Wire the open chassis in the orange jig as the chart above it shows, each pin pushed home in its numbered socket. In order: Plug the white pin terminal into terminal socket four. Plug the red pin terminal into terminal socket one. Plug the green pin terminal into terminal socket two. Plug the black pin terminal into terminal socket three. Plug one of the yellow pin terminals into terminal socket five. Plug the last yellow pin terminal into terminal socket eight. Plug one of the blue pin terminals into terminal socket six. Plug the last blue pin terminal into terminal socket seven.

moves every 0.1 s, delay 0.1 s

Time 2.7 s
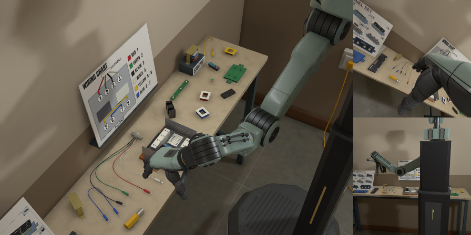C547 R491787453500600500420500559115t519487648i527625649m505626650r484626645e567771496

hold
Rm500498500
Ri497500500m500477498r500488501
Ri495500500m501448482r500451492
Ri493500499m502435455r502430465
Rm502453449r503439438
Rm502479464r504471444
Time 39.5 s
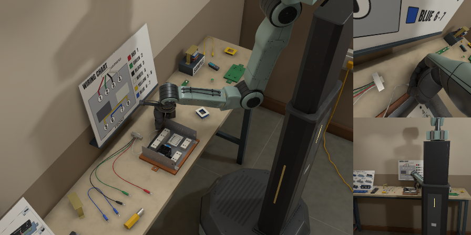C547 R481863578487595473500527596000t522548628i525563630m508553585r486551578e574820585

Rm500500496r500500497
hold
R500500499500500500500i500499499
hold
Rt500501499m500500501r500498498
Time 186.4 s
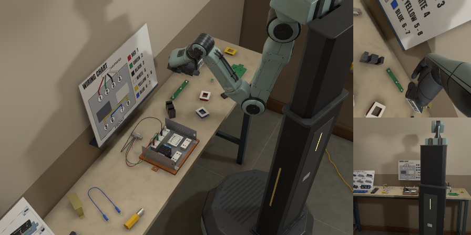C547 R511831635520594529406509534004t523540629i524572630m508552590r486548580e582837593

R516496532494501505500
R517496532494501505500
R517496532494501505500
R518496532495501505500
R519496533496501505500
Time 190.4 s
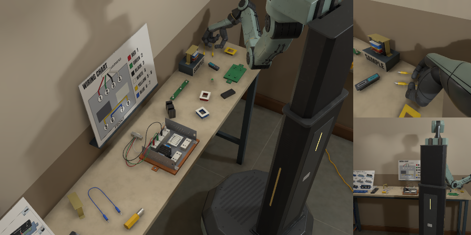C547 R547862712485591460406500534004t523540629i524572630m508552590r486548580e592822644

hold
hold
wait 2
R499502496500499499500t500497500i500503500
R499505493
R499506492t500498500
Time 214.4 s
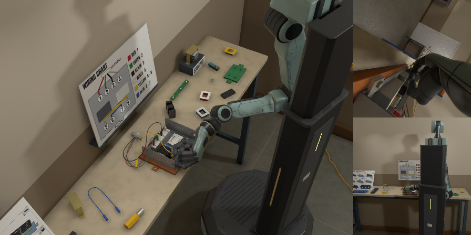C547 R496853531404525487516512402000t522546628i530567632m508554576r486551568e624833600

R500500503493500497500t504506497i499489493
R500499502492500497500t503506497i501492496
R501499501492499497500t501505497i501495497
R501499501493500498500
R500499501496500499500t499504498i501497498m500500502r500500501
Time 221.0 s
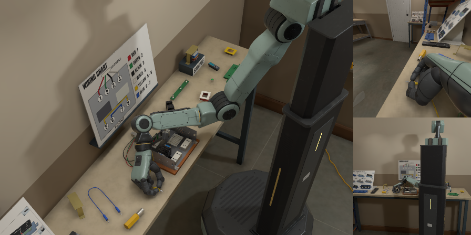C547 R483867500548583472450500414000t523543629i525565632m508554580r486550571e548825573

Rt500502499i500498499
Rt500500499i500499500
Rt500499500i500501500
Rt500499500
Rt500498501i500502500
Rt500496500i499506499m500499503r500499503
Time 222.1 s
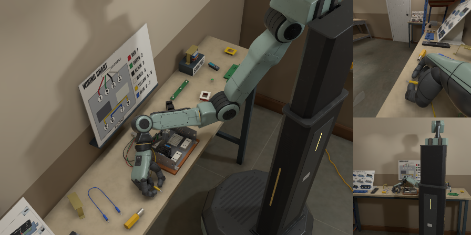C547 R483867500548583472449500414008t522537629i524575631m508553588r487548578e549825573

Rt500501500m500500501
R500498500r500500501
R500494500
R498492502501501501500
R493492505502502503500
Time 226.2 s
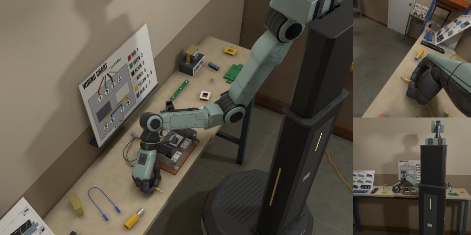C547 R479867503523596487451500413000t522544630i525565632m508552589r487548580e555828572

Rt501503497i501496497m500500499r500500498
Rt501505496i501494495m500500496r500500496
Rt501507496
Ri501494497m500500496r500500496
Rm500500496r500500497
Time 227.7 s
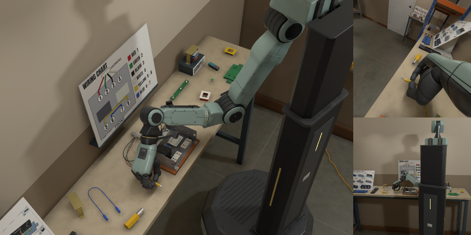C547 R478855503518597485452496413000t522543629i525565631m508554576r486551568e554828572

R495471503497497515500
R495472504497497517500
R495471506496497518500
R496469508496497518500
R497468511496498518500
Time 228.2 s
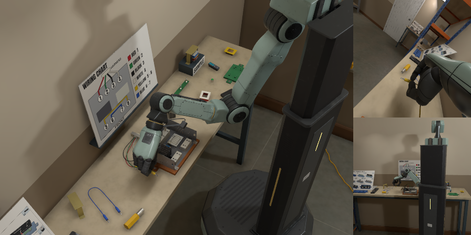C547 R474837506483596478462474411000t522543629i525565631m508554576r486552567e560831574

R497465513496498518500
R498466514496497517500
R498468513496497517500
R498471513497497518500
R498472512497498518500
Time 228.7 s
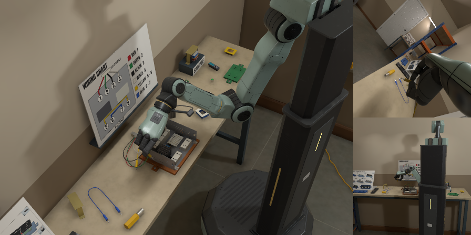C547 R472820512456585471477459412000t522543629i525565631m508554576r486552567e565833579

R498473510496498518500
R499472508496498517500
R500470502497499515500
R500468493498499511500
R501472485500498510500
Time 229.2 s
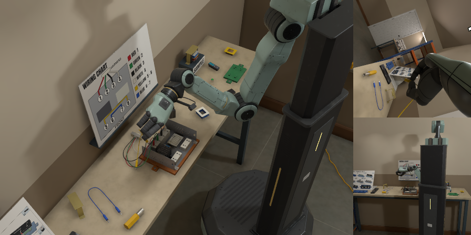C547 R471802514434567466494449414000t522543629i525565631m508554576r486552567e568834580

R502480481501497512500
R502488479502496514500
R503493479502496516500
R503495478502496517500
R503495477502495518500
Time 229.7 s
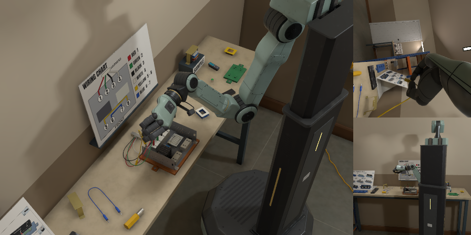C547 R471795502421549463513454412000t522543629i525565631m508554576r486552567e569834577

R503495478502495516500
R503496482502496514500
R502496486502497512500
R502495489501498509500
R501495492501499506500
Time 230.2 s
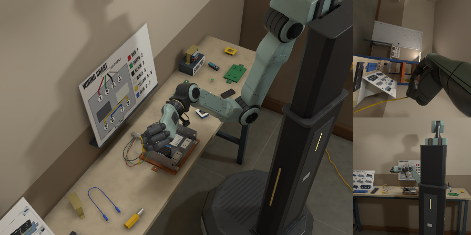C547 R472791493413529459529463412000t522543629i525565631m508554576r486552567e570834575

hold
hold
hold
hold
hold
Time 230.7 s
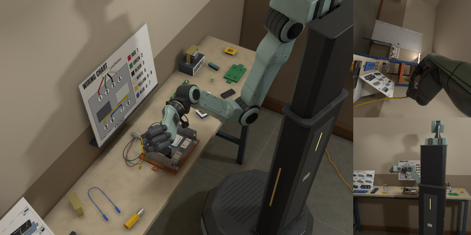C547 R472790492413528459530464412000t522543629i525565631m508554576r486552567e570834575

hold
hold
R500503490
R500507480501499499500
R499515475503497498500
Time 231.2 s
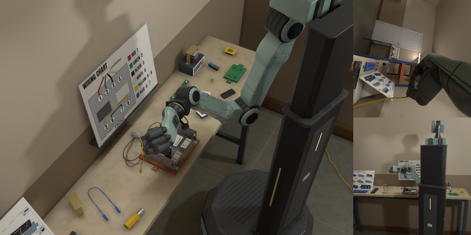C547 R472792488413529459530465411000t522543629i525565631m508554576r486552567e569833573

R499522473504496497500
R500526472505496496500
R502526474505496497500
R503525485504496498500
R504524499502498498500
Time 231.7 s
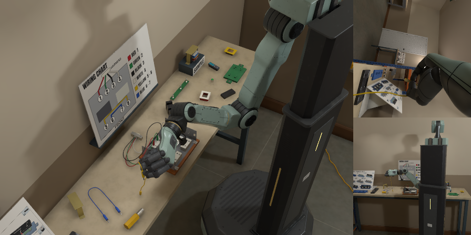C547 R472806474418537456535471411000t522543629i525565631m508554576r486552567e567832569

R507523515502500499500
R511519528502501500500
R516515539503502501500
R519511545504504502500
R520508547504505502500
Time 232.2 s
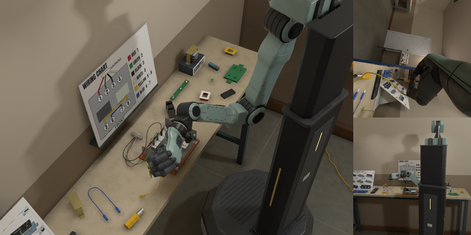C547 R479816490417538460532475409000t522543629i525565631m508554576r486552567e580837580

R520506548504505501500
R520505548505505501500
R521505547505505502500
R521506544505506502500
R520508541505507501500
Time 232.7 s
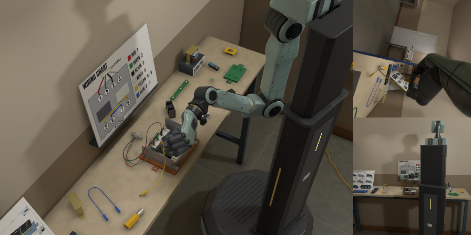C547 R491819516412538471525484404000t522543629i525565631m508554576r486552567e602838591

R515514533505507501500
R509520524505506501500
R503527516505505500500
R499532510505504500500
R500528509
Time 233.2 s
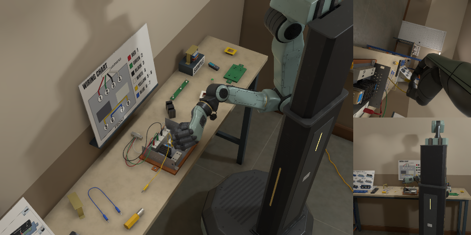C547 R495832529410540483515492401000t522543629i525565631m508554576r486552567e616836596

R503519509502501500500
R503510506
hold
hold
R500500500
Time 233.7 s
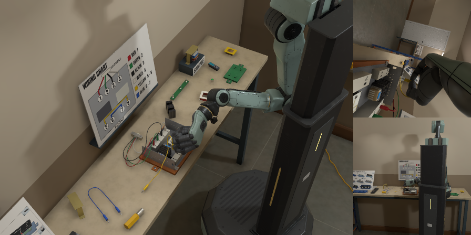C547 R496837532410540484514494401000t522543629i525565631m508554576r486552567e619835596

hold
hold
hold
hold
hold
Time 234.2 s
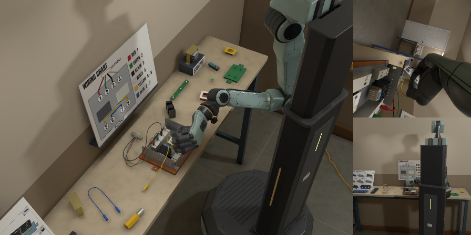C547 R496837532410540484514494401000t522543629i525565631m508554576r486552567e620835596

hold
hold
hold
hold
hold
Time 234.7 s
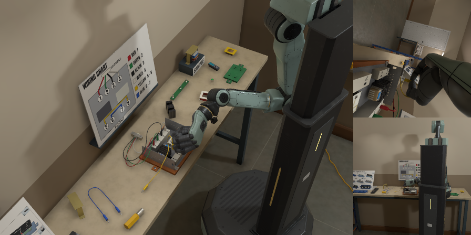C547 R496837532410540484514494401000t522543629i525565631m508554576r486552567e620835596

hold
R501508500
R501515500501500501500
R501518500
R501518500501500501500
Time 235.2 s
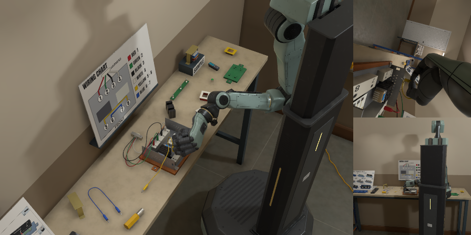C547 R496843532409539485514495401000t522543629i525565631m508554576r486552567e621834597

R500515500
R500512500
R500508500
R500506500
R501506500
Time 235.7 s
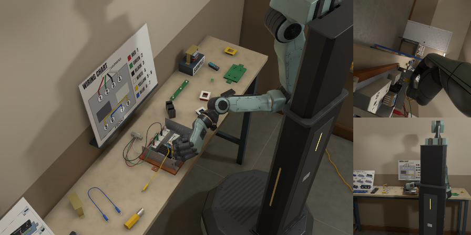C547 R496848532409539485514496401000t522543629i525565631m508554576r486552567e622834598

R501505500
R500503500
hold
hold
hold
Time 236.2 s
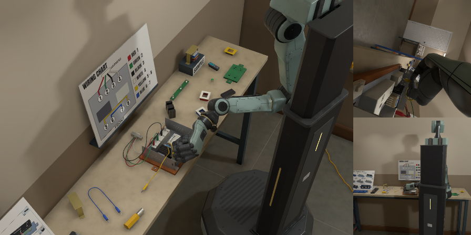C547 R496850532409539485514496401000t522544629i525565631m508554576r486552567e623834598

hold
hold
hold
R500502499t501508496i501492495
R499503499t502510495i502490494
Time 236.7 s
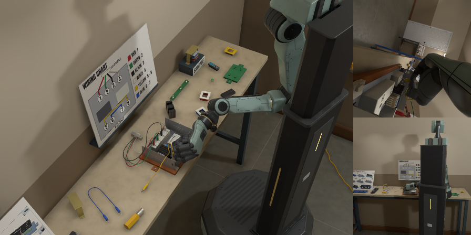C547 R496850532409539485514496401000t522544629i525565631m508554576r486552567e623834598

R499505500t502511495
R500506500
R500504500
hold
hold
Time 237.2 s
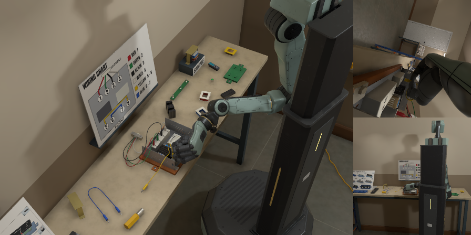C547 R496851531409539485514496401000t522544629i525565631m508554576r486552567e622834598

hold
hold
hold
hold
Rt502511494
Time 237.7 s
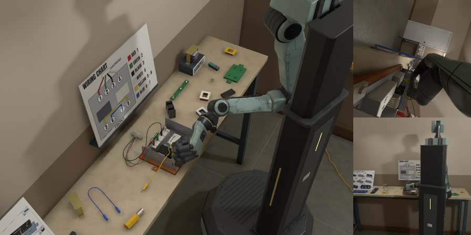C547 R496851531409539485514496401000t522544629i525565631m508554576r486552567e622834598

Rt503517490i503484489m500500501r500499501
Rt504522487i505479486
Ri504479485m499500500
Rt504523487i504479485m500500499r500500499
hold
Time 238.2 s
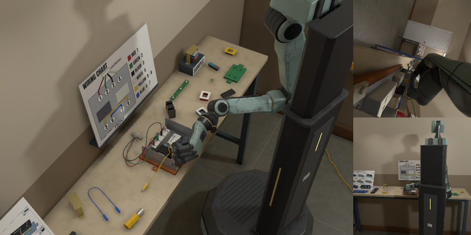C547 R496851531409539485514496401000t521544629i525565632m508554576r486551568e622834598

hold
R500504500
R500505500
hold
hold
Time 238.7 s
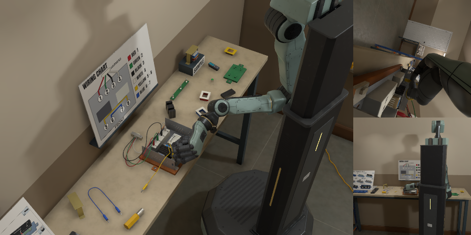C547 R496851532409538485514496401000t521544629i525565632m508554576r486551567e623834598

R500502500500500500500t503516491i503484490
R500500500t501505498i501495498
R500499500t500499500i500501500
R500499500
R499498500t500499500
